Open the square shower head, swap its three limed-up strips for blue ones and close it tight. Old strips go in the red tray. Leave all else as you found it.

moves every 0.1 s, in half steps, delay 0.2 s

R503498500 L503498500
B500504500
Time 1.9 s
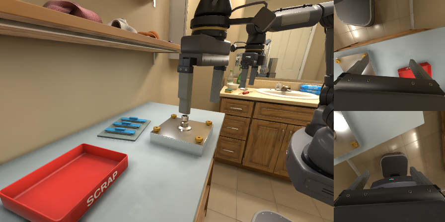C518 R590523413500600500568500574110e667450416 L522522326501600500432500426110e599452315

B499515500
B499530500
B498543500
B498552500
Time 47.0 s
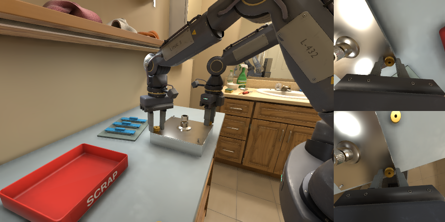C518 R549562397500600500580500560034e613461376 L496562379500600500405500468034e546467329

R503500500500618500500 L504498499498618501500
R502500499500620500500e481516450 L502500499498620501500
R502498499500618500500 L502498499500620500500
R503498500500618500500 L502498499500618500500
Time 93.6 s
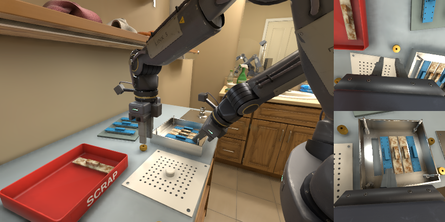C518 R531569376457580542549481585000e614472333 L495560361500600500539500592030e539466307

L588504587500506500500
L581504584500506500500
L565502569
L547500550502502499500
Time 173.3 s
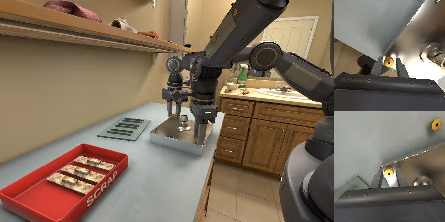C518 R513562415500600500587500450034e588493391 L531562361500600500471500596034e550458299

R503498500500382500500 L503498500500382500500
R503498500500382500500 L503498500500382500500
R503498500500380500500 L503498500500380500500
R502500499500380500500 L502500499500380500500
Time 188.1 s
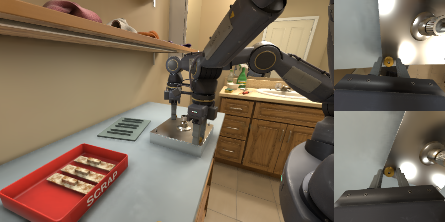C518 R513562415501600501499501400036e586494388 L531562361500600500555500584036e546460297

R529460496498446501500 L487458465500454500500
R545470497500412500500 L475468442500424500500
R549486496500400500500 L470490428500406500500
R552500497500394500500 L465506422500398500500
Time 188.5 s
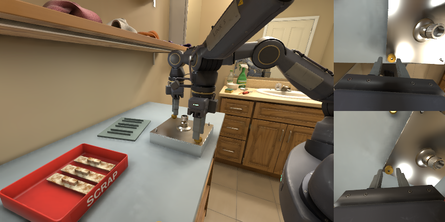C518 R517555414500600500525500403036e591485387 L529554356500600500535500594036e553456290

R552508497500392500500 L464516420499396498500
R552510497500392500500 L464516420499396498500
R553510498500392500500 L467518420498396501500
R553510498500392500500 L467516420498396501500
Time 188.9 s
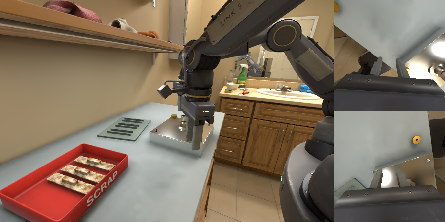C518 R528555414500600500587500451036e601474390 L521556339501600500459500591036e559454284

R550512498499394498500 L465516422500396500500
R550512498500394497500 L464516420500396500500
R552514497502392499500 L464518420498396501500
R552514497500392500500 L465516422498396501500
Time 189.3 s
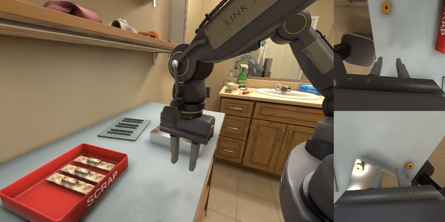C518 R538558413500600500596500528036e610468396 L513560321500600501407500536036e562454281

R550516498499394498500 L466516423500398500500
R549520499500398500500 L468516426500404500500
R543526498500410500500 L472512438500420500500
R533526498500432500500 L480508453500440500500
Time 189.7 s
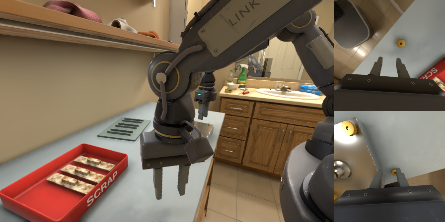C518 R549562413500600501546500589036e618465403 L505564304500600500409500459036e560455281

R519514499499466498500 L491504477498470501500
L501500494
R503498500500500500500
hold
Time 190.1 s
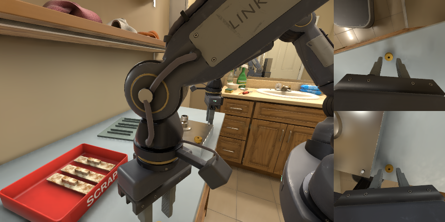C518 R554566412500600500506500600036e620465406 L501566296500600500429500429036e558455281

hold
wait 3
L504498502
hold
hold
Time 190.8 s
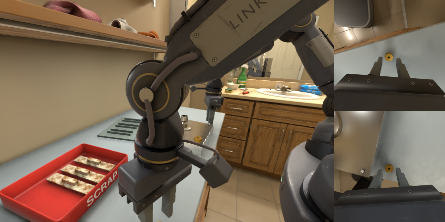C518 R554566412500600500507500600036e620465406 L501566296500600500429500430036e558455281

hold
R500518500 L503516498
R499534498 L506532498500498500500
R500532500 L504530499
R503520500 L503520500
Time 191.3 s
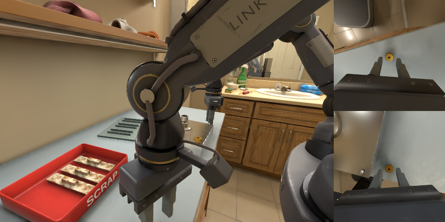C518 R554569412500600500507500600036e618467407 L502569296500600500429500430036e556456282

R504510499 L502510499
hold
L503498500
R503498500500498500482 L503496500500500500482
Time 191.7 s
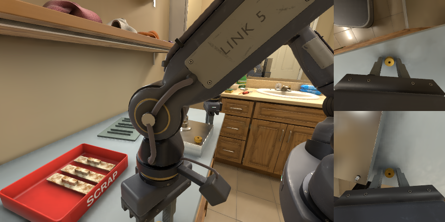C518 R554573412500600500507500600036e617468407 L502573296500600500430500429036e554457282

L503498500
hold
hold
R503500500
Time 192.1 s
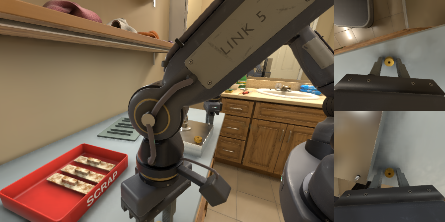C518 R554573412500600500506500600036e617468407 L502573296500600500430500429036e554457282

hold
hold
L503498500501500502493
L503498500501500502504
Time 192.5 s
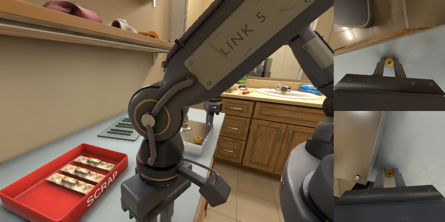C518 R554573412500600500506500600024e617468407 L502573296500600500430500429024e554457282

hold
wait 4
R502478499500490500500 L503482510500490500500
R499458496500474500500 L501466524500476500500
R497452490500442503500 L499464556500448500500
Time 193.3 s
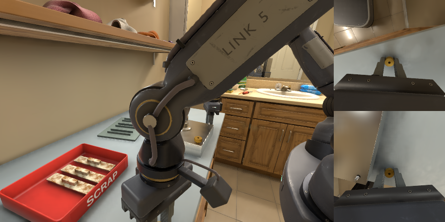C518 R554572412501600500505500600024e618467407 L502573296500600500430500428024e555457282

R498458484498410501500 L495470585502418499500
R497468482500396500500 L494476604502402499500
R494476482500394500500 L493480609502394499500
R496480481500390500500 L495482612500390500500
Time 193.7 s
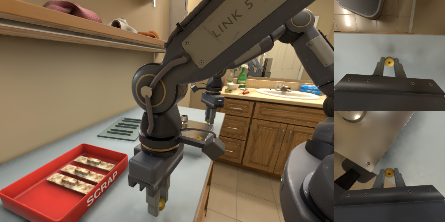C518 R553563410500600500456500590024e622466410 L501566310500600500469500405024e555456287

R496484481500388500500 L495482612500388500500
R496486481500388500500 L494482614503386500500
R497488480500390500500 L493484612503388500500
R496490481500390500500 L494482614502390499500
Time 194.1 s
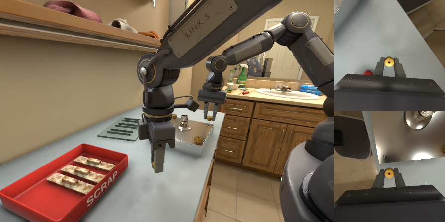C518 R552559405500600500404500528024e623468414 L499562335500600500549500413024e551457300

R496490481500388500500 L495482615500388500500
R496492481500388500500 L493482612500388500500
R496492481498390501500 L494482606501394502500e500526584
R497492480498390501500 L496484592501408502500
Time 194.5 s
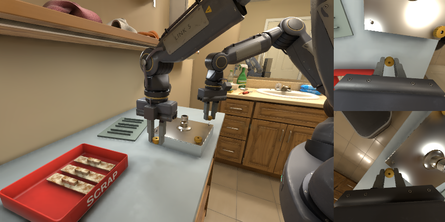C518 R550557401500600500415500447024e622472418 L497559360501600500598499478024e550461319

R496492481500392500500 L497488574501428502500
R498496484500424500500 L499492543501456502500
hold
L502498499
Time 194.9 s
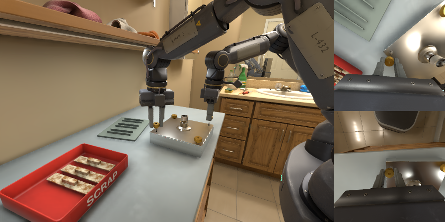C518 R549556397500600500478500402024e620475421 L496556378500600500592500539024e551465332

R502498499500500500500 L500498497502500499500
hold
L502500499
R503508498501500502500 L503510500
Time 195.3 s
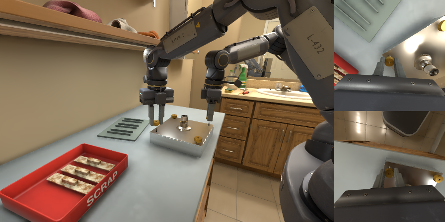C518 R549556397500600500484500401024e620475421 L495556379500600501591500542024e550465332

R503522498501498502500 L504522499
R504524499 L503526500
R503518500 L503520500
R503510500
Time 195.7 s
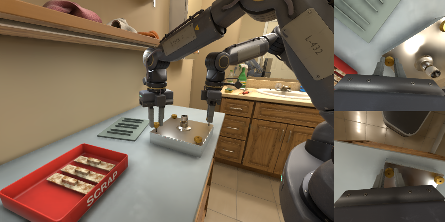C518 R549559397500600500485500401024e620476422 L496559379500600500591500542024e550467333

L502502499498500501500
hold
hold
R503502500500550500500 L502502499500550500500
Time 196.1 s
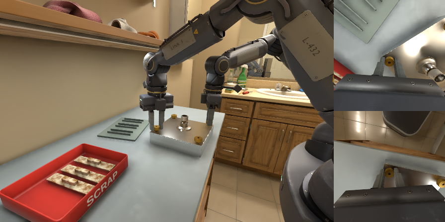C518 R549561397499600500485500401024e619477422 L496561379500600500591500542024e550467333

R503502500500600500500 L502502499500600500500
R503502500500618500500 L502502499500616500500
R503502500500620500500 L502502499500620500500
R503502500500620500500 L502502499501620502500
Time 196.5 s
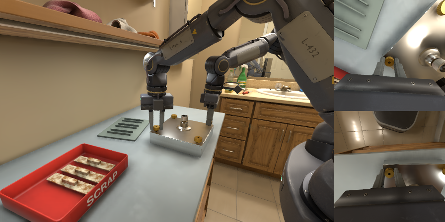C518 R549561397499600500442500419024e619473418 L496561379500600500600500496024e546467330

R503502500500622500500 L502502499501622502500
R503502500500624500500 L502502499498624501500
R503502500500620500500 L502502499498620501500
R503502500500620500500 L502502499500620500500e474512474
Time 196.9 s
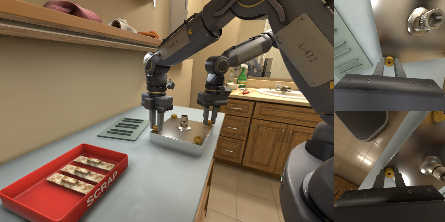C518 R549561397499600500400499495024e619469411 L496561379500600500559500419024e542468325

R503502500500622500500 L502502499500622500500
R503502500500622500500 L502502499500622500500
R503502500500622500500 L502502499500622500500
R503502500500622500500 L503502498500622500500
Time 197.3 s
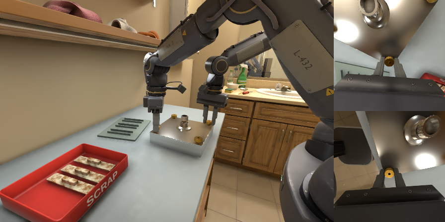C518 R549561397500600500433499574024e618465404 L496561379500600500475500403024e537471320

R504502499500620500500 L503502498501620502500
R504502499500622500500 L503502498501622502500
R504502499500620500500 L503502498498620501500
R504502499500624500500 L503502498498622501500
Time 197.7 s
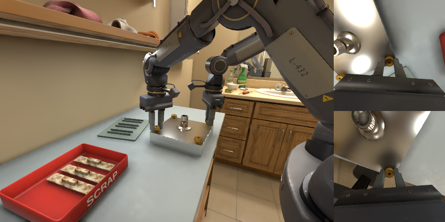C518 R549561397500600500516500599024e617463397 L496561379500600501409500459024e534473316

R504502499500620500500 L502502499498620501500
R504502499500622500500 L502502499498624501500
R504502499500622500500 L502502499500622500500e475524483
R504502499500622500500 L502502499500620500500
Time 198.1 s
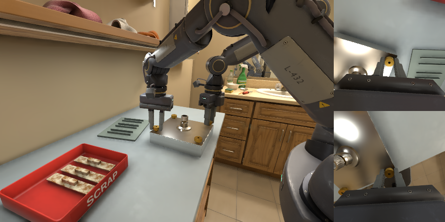C518 R549561397500600500587500549024e616461388 L496561379500600500411500546024e530476313

R504502499500620500500 L502502499501620502500
R504502499500620500500 L502502499501620502500
R503502500501612502510 L502502499500610500510
R503502500501572502500 L502502499500572500500
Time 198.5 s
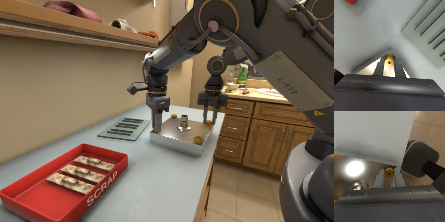C518 R549561397500600500593500463024e614461379 L496561379500600500480500598024e526480310

R503502500500526500500 L502502499500526503500
hold
R502498499500492500500 L503498500500494500500
R503498498500450500500 L502496499500452500500
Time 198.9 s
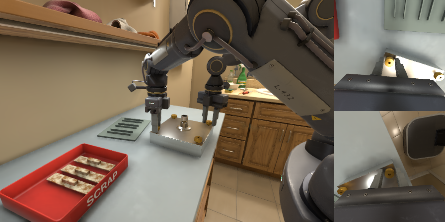C518 R549562397500600500568500427034e613461376 L496562379500600500523500597034e525481309

R502498499500406500500 L502496499500406500500
R503498500500386500500 L503496500500386500500
R503498500500382500500 L503498500500382500500e511490512
R503498500500380500500 L503498500500380500500
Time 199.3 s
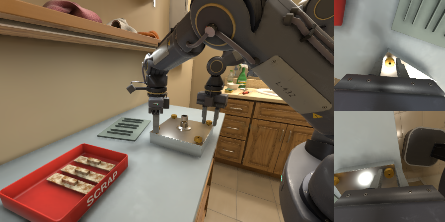C518 R549561397500600500594500466034e614461382 L496561379500600500477500597034e527478311

R503498500500384500500 L503498500500382500500
R503500500500380500500 L503498500500378500500
R503500500500380500500 L503498500500378500500
R502498499500382500500 L502498499500382500500
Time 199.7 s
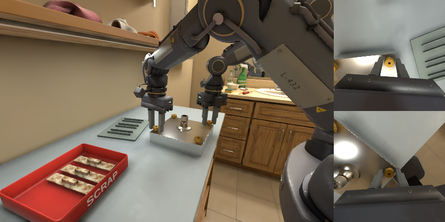C518 R549561397500600501585500552034e616461391 L496561379500600500409500542034e531475314

R502498499500382500500 L502498499500382500500
R503500500500382500500 L502498499500382500500
R503500500500382500500 L503498500500384500500
R503498500500382500500 L503498500500382500500
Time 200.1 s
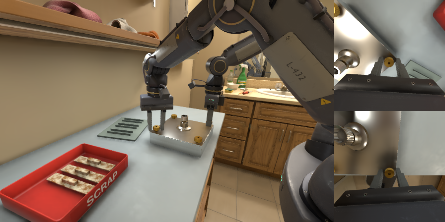C518 R549561397500600501501499600034e618463399 L496562379500600500416500445034e535472318

R502498499500382500500 L502498499500382500500
R502500499500382500500 L502498499500382500500e513494515
R502500499500382500500 L502500499500380500500
R503500500502382499500 L502500499500382500500
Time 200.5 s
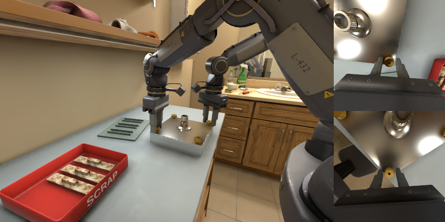C518 R549561397500600500430500571034e619466407 L496561379500600500479500402034e539470322

R503498500502382499500 L503498500500382500500
R502498499500382500500 L503498500500382500500
R502498499500378500500 L502498499500378500500
R502500499500382500500 L502498499500382500500
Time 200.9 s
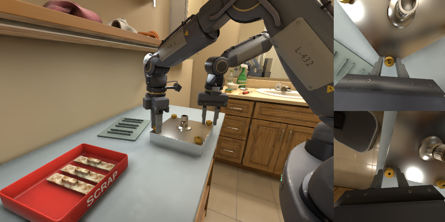C518 R549561397500600501400500490034e619470414 L496562379500600500563499422034e543468326

R503500498500384500485 L502498499500382500485
R503500500500382500500 L502500499500382500500
R503498500500388500500 L502498499501388502500
R502498499500430500500e498522521 L503498500501432502500
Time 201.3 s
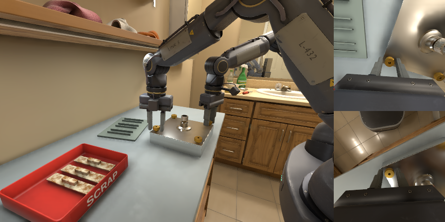C518 R550561397500600500445500416034e619475420 L496562379501600500600499501034e548468332

L502498499500474500500
hold
hold
hold
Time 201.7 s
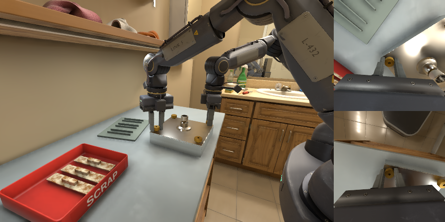C518 R550561397500600500485500401025e619478423 L496562379501600500591499542024e550467334

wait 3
L500498497
hold
hold
R502500499500550500500 L500498497500550500500e485502486
R503500500500598500500 L500498497498600501500
R503500500500620500500 L500498497501620502500
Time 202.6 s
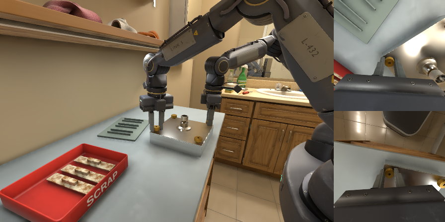C518 R550561397500600500471500404025e619477422 L496562379501600500596499529024e549467332

R503500500500618500500 L500498497501616502500
R503500500500622500500 L500498497498620501500
R503500500500620500500 L500498497498620501500
R503500500500622500500 L500498497500622500500
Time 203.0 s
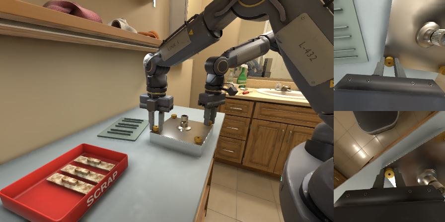C518 R549561396500600500408500462025e619472415 L496562379500600500583500444024e544468327

R503500500500620500500 L502498496500620500500
R504500502500618500500 L502498496501618502500
R504500502500618500500 L503498498501618502500e475512476
R504500502502618499500 L502498499498618501500
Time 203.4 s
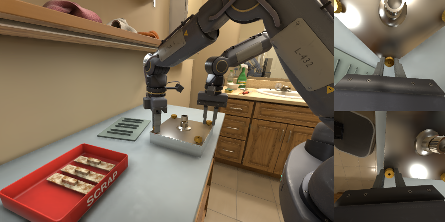C518 R549561396499600500413500549025e619467409 L496562379500600500506500400024e540470323

R506500501502618499500 L502498499498618501500
R506500501500620500500 L502498499501618502500
R504500499500620500500 L502498499501620502500
R504500499500622500500 L500498497500622500500
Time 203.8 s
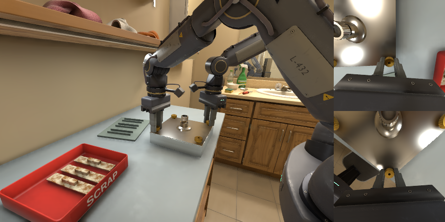C518 R549561397499600500483500599025e618464401 L496562379500600500427500431024e535472318

R504500499499620498500 L500498497498620501500
R506500498499620498500 L500498497500620503500
R506500498500618500500 L500498497501618502500
R506500498500618500500 L500498497498618501500
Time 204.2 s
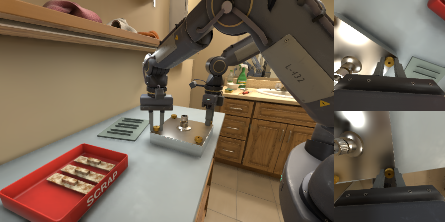C518 R549561397500600500567500574025e617462393 L496562379500600500401500516024e532475315

R504500499500620500500 L500498497500620503500e477522485
R504500499500620500500 L500498500501620502500
R503500498500622500500 L500498500501622502500
R503500498500622500500 L500498500501622502500
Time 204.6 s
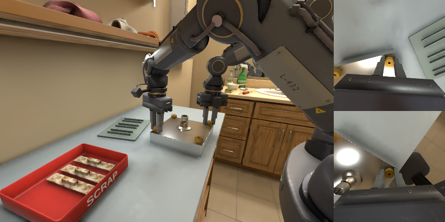C518 R549561397500600500600500495025e615461385 L496562379501600500449500586024e527478311

R503500498500610500510 L500498500501610502510
R503500498500568500500 L500498500501568502500
hold
L503500500500504500500
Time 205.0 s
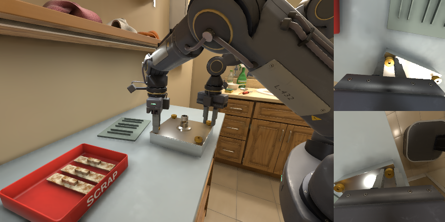C518 R549562396500600500569500428031e613461376 L495562379500600500522500598032e525481309

R501498502500492500500 L503498500500492500500
R501498502500450500500 L503498500500450500500
R503498500500406500500 L503498500500406500500
R503498500498384501500 L506498501500382500500
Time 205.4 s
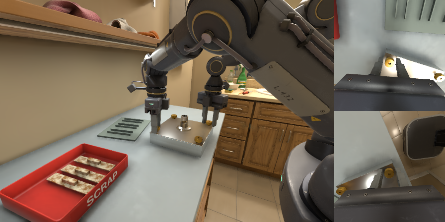C518 R549562397500600500578500438035e613461378 L495562378500600500509500600034e525481309

R503500500498380501500 L504498502500378500500
R503500500500382500500 L503498500500382500500
R503498500500378500500 L502498499500380500500e512488513
R503498500500380500500 L503498498500382500500
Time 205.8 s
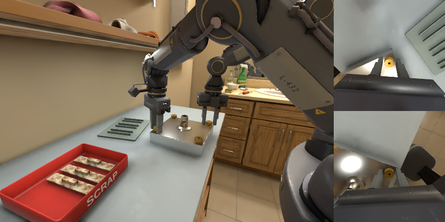C518 R549562397500600500598500521035e615461387 L495562379500600500428500569034e529477312

R502498499500382500500 L503498500500382500500
R502498499500380500500 L503498500500380500500
R503498500500384500500 L502498499500382500500
R503500500500384500500 L502498499500382500500
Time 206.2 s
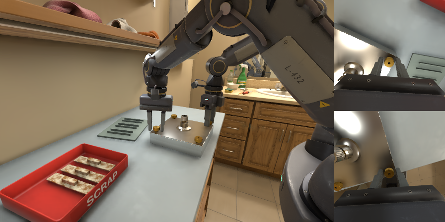C518 R549562397500600500544500590035e617463396 L496562379500600500401500487034e533474316

R503500500500380500500 L503498500502380499500
R502500499500378500500 L503498500502380499500
R502498499500380500500 L502498499500380500500e513494518
R503498500500380500500 L502498499500380500500
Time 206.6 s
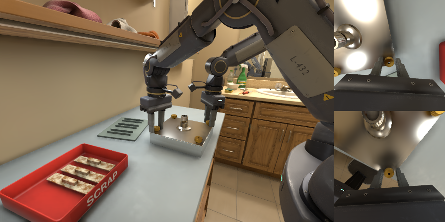C518 R549562397500600500458500591035e618465404 L496562379500600500447500415034e537471320

R503498500500382500500 L503498500500380500500
R503500498500380500500 L503498500500380500500
R502500499500382500500 L502498499502382499500
R502500499500380500500 L502498499502380499500
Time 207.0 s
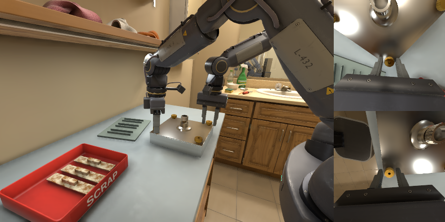C518 R550562397500600500403500524035e619469411 L496562379500600500534500406034e541469324

R503498500500380500500 L502498499500380500500
R503498500500380500500 L503498500500380500500
R502498499500380500485 L503498500500380500485
R502498499500378500500 L502500499500378500500
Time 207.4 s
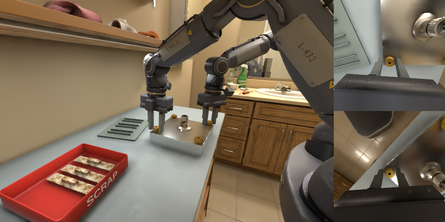C518 R550562397500600500420500440035e619473417 L496562379500600500594500467034e545468329

R502500499500388500500 L502498499500388500500e514502519
R502500499500432500500 L502498499500432500500
R503500500500474500500 L502498499500474500500
hold
